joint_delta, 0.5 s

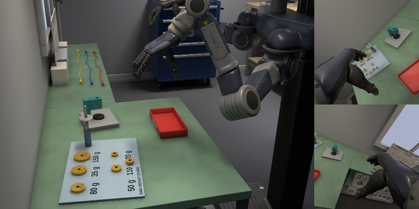R joints 40 98 -35 106 72 -107 58, 457 -135 314, 20 23 -95, 98 2 21, 96, tips 15 -12 123, 21 106 124, 4 106 125, -13 107 122, -28 104 102. L joints 48 84 -29 88 56 -115 15, 508 336 251, 0 0 -100, -100 0 0, 96, tips 15 12 123, 21 -106 124, 4 -106 125, -13 -107 122, -28 -104 102. Torso joints 442. Base. Camera 546 1345 583, -3 -92 -39, -100 4 0

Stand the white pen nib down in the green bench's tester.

L500500500500500500500476i494500500m502562453r503566447l507566460 B500500500
